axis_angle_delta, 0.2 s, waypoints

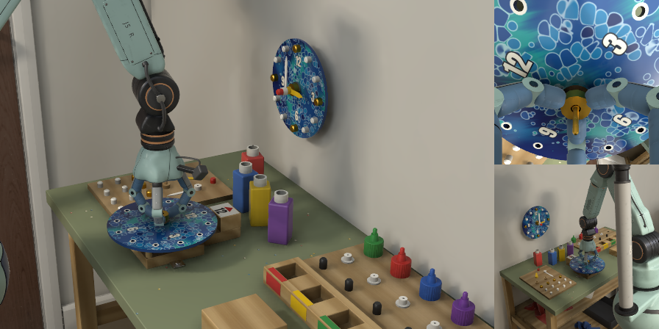R 352 -56 65, 0 0 -100, -100 -3 0, 20, tips 0 -19 132, 15 8 132, -15 9 132. Base. Camera -145 -1325 779, 43 81 -41, 88 -47 1

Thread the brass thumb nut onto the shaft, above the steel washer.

rotation: -0.02 -0.35 0.94 0.1; gripper: 2.5; thumb: 0.0 -0.3 0.0; index: 0.3 0.2 0.0; middle: -0.2 0.2 0.0
base: 0.0 0.0 0.0
